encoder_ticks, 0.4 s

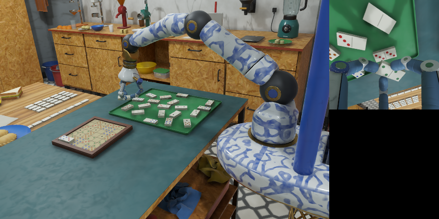R joints 4 52 2 60 2 59 -42, 702 -13 56, 16 5 -99, 77 62 16, 27, tips 0 -20 131, 20 10 132, -20 10 132. Torso joints 512. Base. Camera -110 892 546, 51 -75 -42, -84 -54 -5
2090,2640,2076,2729,2068,2717,1571,27,0,-20,131,20,10,132,-20,10,132,512,0,0,2048

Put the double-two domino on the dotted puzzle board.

1978,2652,2125,2705,2001,2693,1465,12,0,-20,131,15,9,130,-16,9,130,512,0,0,2048
